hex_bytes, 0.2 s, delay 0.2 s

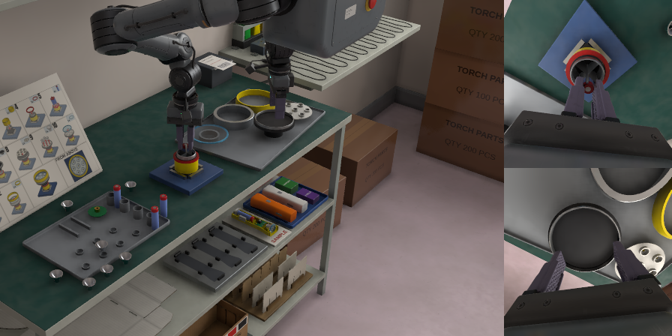R 120 1036 2036, 1 100 -1, -16 1 99, 78. L -144 1027 1780, 0 100 0, -100 0 7, 17. Base. Camera 1125, 2 53 85, 100 -4 0

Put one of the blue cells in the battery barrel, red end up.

8008008008008008002B5800800800800800800A87800800800
